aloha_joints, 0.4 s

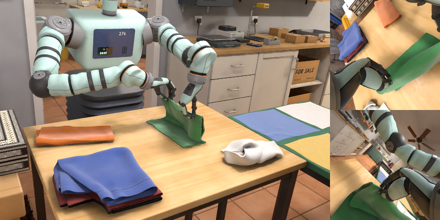R joints 64 36 -53 104 99 -46 -13, 452 86 908, 2 47 -88, 4 88 47, 2, tips 13 34 103, 17 49 105, 3 48 105. L joints 83 19 -32 51 101 -125 -1, 617 85 908, -7 46 -88, -13 88 47, 1, tips 14 -33 104, 18 -48 105, 4 -46 105. Torso joints 192. Base. Camera 1412 -520 1311, -79 49 -37, 51 86 6
[1.456, 0.331, -0.562, 0.893, 1.769, -2.189, -0.015, 0.02, 0.014, -0.033, 0.104, 0.018, -0.048, 0.105, 0.004, -0.046, 0.105, 1.125, 0.626, -0.923, 1.816, 1.736, -0.808, -0.221, 0.02, 0.013, 0.034, 0.103, 0.017, 0.049, 0.105, 0.003, 0.048, 0.105, 0.192, 0.000, 0.000, 0.000]

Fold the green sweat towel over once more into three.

[1.483, 0.273, -0.575, 0.828, 1.720, -2.135, -0.040, 0.00, 0.014, -0.046, 0.099, 0.017, -0.039, 0.101, 0.004, -0.043, 0.102, 1.082, 0.680, -0.900, 1.844, 1.789, -0.818, -0.279, 0.00, 0.014, 0.045, 0.099, 0.017, 0.040, 0.101, 0.004, 0.045, 0.103, 0.192, 0.000, 0.000, 0.000]
